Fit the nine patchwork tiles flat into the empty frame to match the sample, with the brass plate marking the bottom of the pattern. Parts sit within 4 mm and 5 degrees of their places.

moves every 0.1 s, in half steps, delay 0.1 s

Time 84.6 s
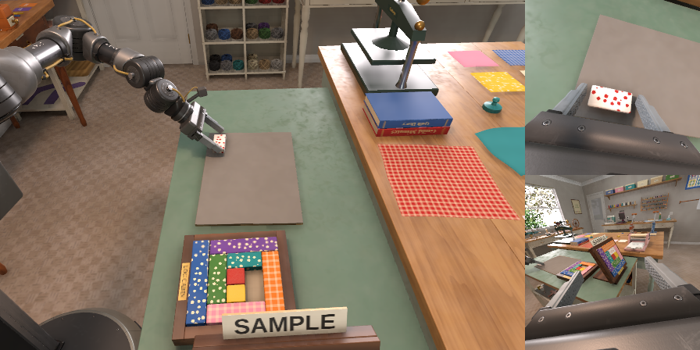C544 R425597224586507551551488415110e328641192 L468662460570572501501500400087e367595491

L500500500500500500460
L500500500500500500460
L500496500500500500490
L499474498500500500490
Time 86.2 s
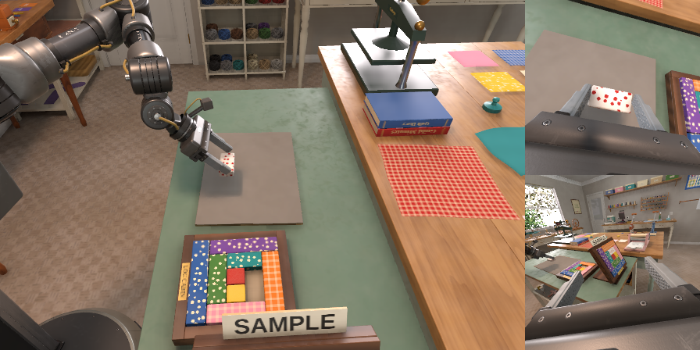C544 R425597224586507550551488415110e328641193 L479646415570571502503500400074e421574471

L525500394500498500500
L524500392e590450346
L525500394e567446345
L525496394500498500500
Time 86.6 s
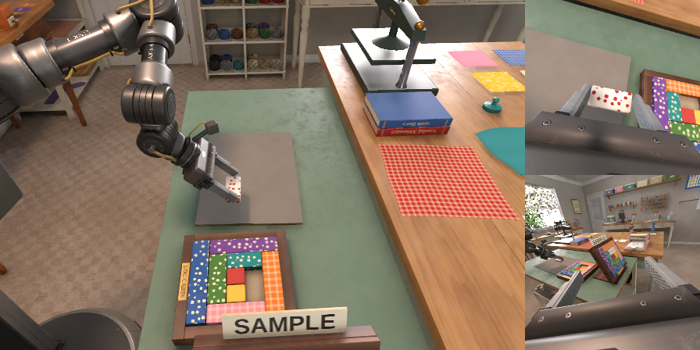C544 R426597224586507550551488415110e328641193 L484646392570571502504500400074e444564441

L523498393e535468364
L524498395e522472371
L525498394500500500500e514482382
L525500394
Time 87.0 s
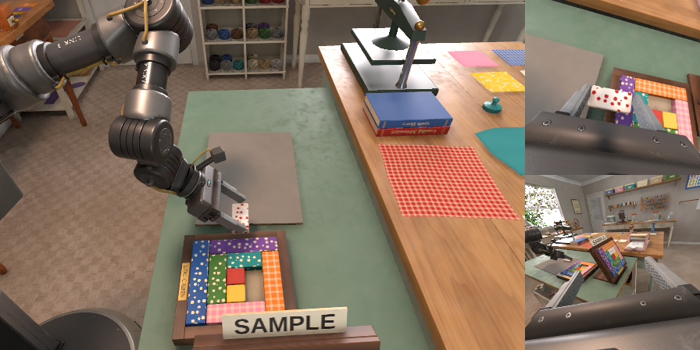C544 R425597224586507550551488415110e328641192 L490646369570571503505500400074e453557412

L524504395
L523512397
L519520411500498500500
L513528439
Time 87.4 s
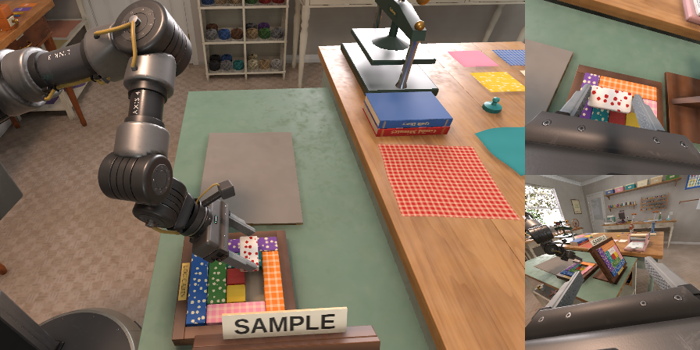C544 R425597224586507550551488415110e328641192 L495647347570572504505501400074e454559390

L507530471
L503522494
L500510500
L498504501
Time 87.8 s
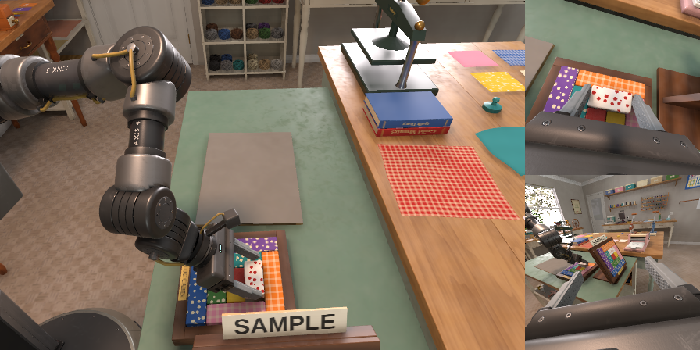C544 R425597224586507551551488415110e328641192 L497653338570571505506501400074e455565382

hold
L500502500
hold
hold
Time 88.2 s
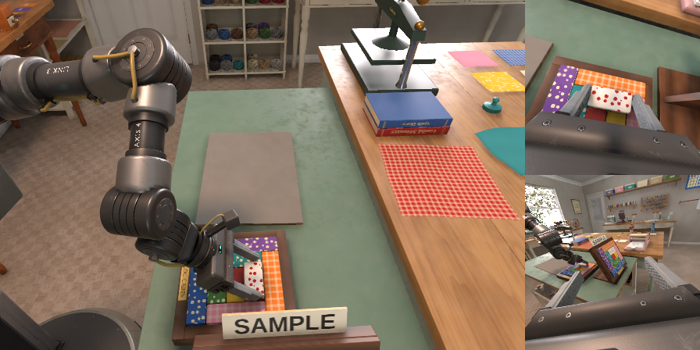C544 R425597224586507551551488415110e328641193 L497653338570571504506500400074e455565382

hold
hold
L500502500
L503506501
L501508502
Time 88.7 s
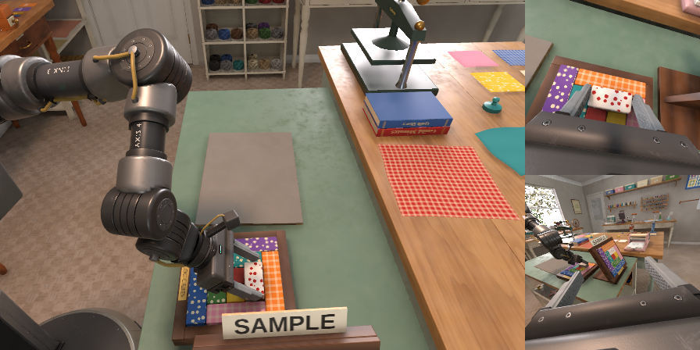C544 R425597224586507551551488415110e328641193 L497653338570572504506500400074e455565382

L501508502
L500508500e499500494
L500508500
L500508500
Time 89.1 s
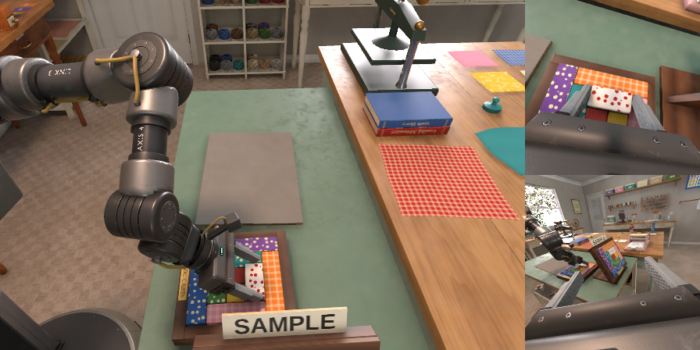C544 R425597224586507551551488415110e328641193 L497656338570572504506500400074e455566381

L500508500
L500508500
L500508500
hold
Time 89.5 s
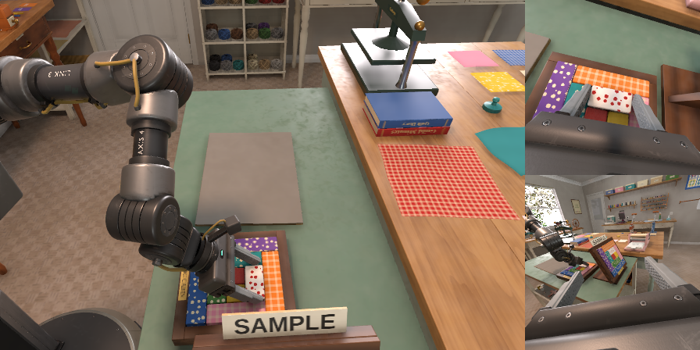C544 R425597224586507551551488415110e328641193 L497657338570571504506500400074e455567381

hold
hold
L500500500500500500513
hold
hold
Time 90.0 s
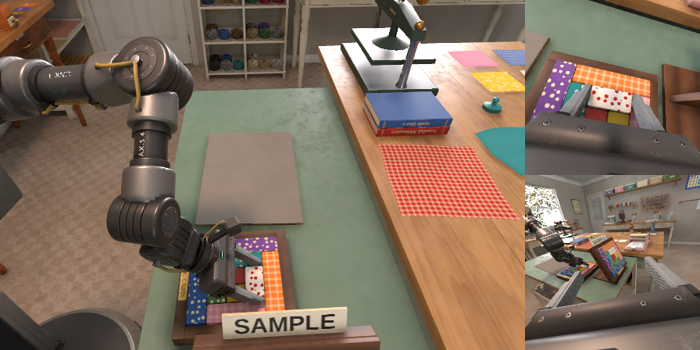C544 R425597224586507551551488415110e328641193 L497658338570571504506500400075e455568380

hold
L498488501
L494468501
L482444500
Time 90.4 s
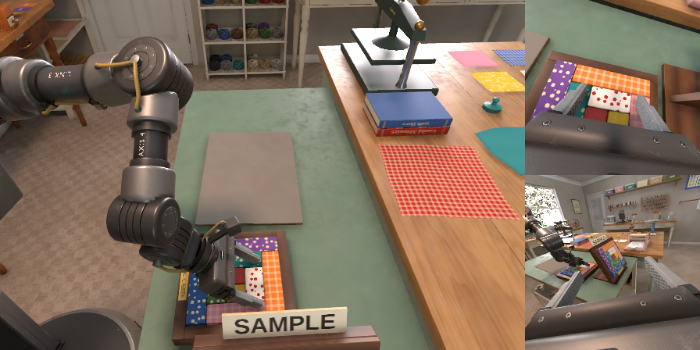C544 R425597224586507551551488415110e328641193 L497657338570572504506501400087e455567380

L465430498e480430492
L446424497e466408475
L432426495500500500500e453396462
L429434494e445402457
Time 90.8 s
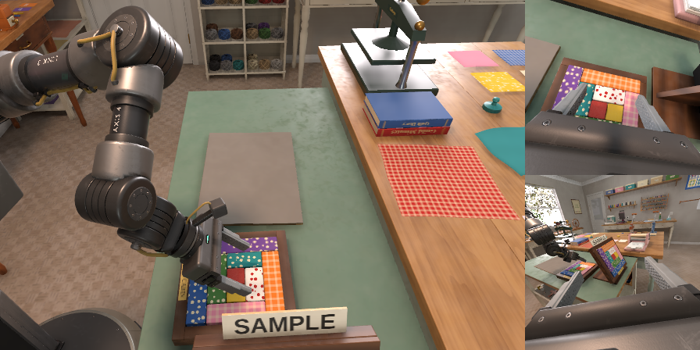C544 R426597224586507551551488415110e328641193 L490644338570571504506500400087e451554379

L430438496e439408458
L438450499e449430468
L453464500e463454481
L472478499
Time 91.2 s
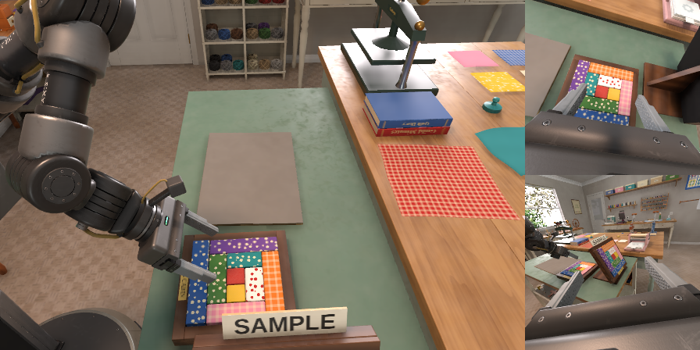C544 R425597224586507551551488415110e328641193 L476631337570571504506500400087e440535371

L488492499
hold
L500500500
hold
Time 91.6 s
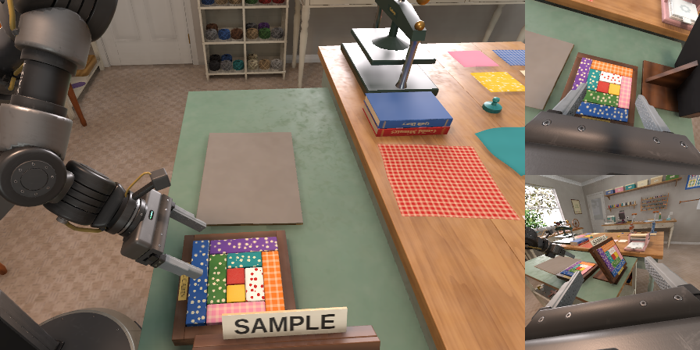C544 R425597224586507551551488415110e328641192 L472628337570571504506500400087e437532370

hold
hold
hold
hold
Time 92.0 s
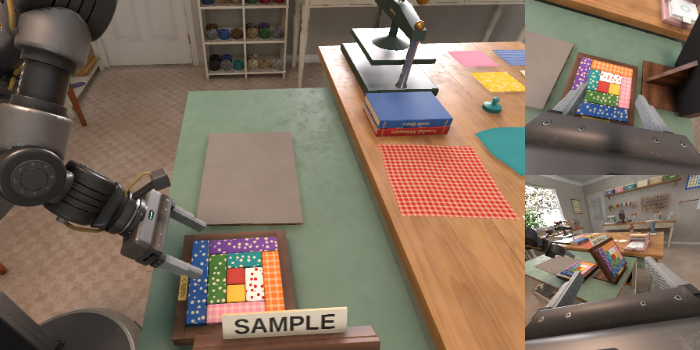C544 R425597224586507551551488415110e328641192 L472628337570572504506500400087e437532370

hold
hold
hold
hold
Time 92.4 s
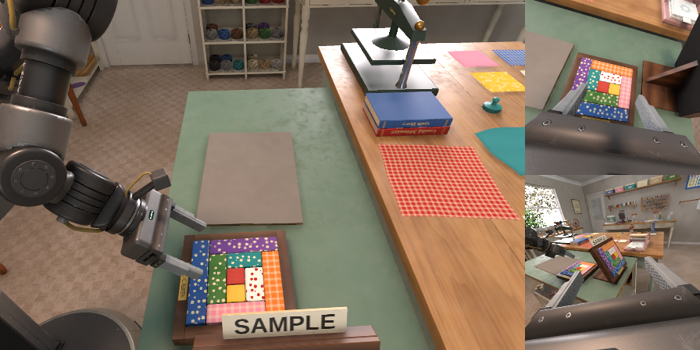C544 R425597224586507551551488415110e328641192 L472628337570572504506500400087e437532370

done
